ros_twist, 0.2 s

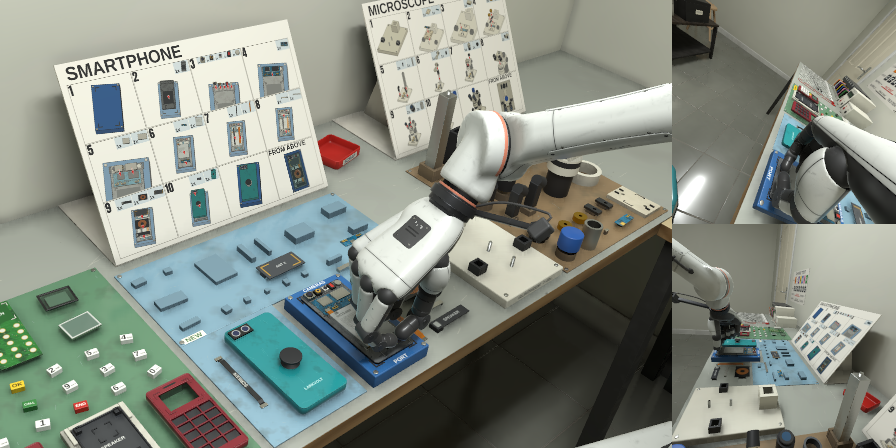R 348 346 34, -1 0 -100, -24 97 0, 0, tips 24 54 155, 26 77 157, 10 62 98, -14 57 87, -30 57 78. Base. Camera -299 764 740, 74 -36 -57, -36 -93 11

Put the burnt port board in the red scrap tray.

twist: {linear: {x: 0.059, y: -0.029, z: 0.034}, angular: {x: -0.03, y: -0.06, z: -0.26}}
gripper: {position: 0.000}
thumb: {thumb_x: 0.000, thumb_y: 0.000, thumb_z: 0.000}
index: {index_x: 0.000, index_y: 0.000, index_z: 0.000}
middle: {middle_x: -0.001, middle_y: 0.005, middle_z: -0.009}
ring: {ring_x: -0.002, ring_y: 0.007, ring_z: -0.004}
little: {little_x: 0.000, little_y: 0.000, little_z: 0.000}
cmd_vel: {linear: {x: 0.000, y: 0.000}, angular: {z: 0.00}}
